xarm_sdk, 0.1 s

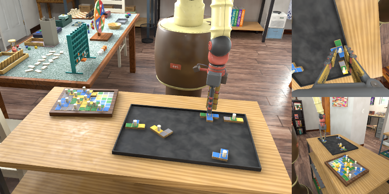R 456 257 58, 0 0 -100, -100 -2 0, 28. Camera 1436 409 668, -78 -37 -51, -43 90 0
arm.set_servo_cartesian([456.1, 257.1, 57.8, 179.8, 0.0, -89.1])
arm.set_gripper_position(183)

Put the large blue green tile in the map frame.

arm.set_servo_cartesian([457.1, 256.9, 45.9, 179.9, 0.0, -89.1])
